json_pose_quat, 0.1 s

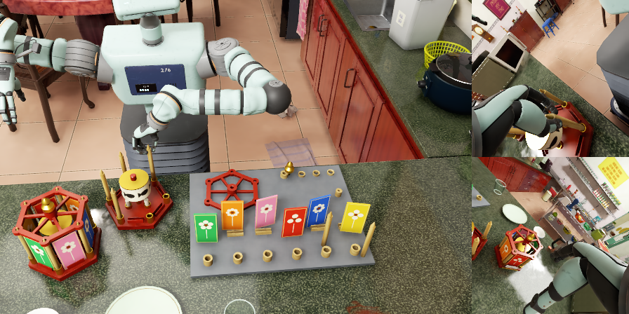R 387 -340 354, 0 0 -100, 100 0 0, 81, tips 13 -10 103, 18 89 104, 3 90 105. L 367 -22 170, -1 8 -100, 4 100 8, 6, tips 14 -30 104, 19 -49 103, 3 -48 102. Base. Camera 1349 159 1036, -73 6 -68, 8 100 0
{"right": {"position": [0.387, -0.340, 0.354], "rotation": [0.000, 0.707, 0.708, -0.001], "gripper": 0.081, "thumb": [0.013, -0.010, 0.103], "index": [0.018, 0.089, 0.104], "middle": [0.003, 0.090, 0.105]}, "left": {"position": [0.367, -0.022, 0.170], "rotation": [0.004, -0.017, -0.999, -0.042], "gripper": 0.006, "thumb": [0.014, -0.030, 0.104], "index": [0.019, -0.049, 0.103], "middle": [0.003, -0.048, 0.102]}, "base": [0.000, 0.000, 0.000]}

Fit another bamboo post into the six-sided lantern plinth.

{"left": {"position": [0.367, -0.022, 0.168], "rotation": [0.003, -0.018, -0.999, -0.041], "gripper": 0.000, "thumb": [0.014, -0.035, 0.103], "index": [0.019, -0.047, 0.102], "middle": [0.003, -0.046, 0.101]}}
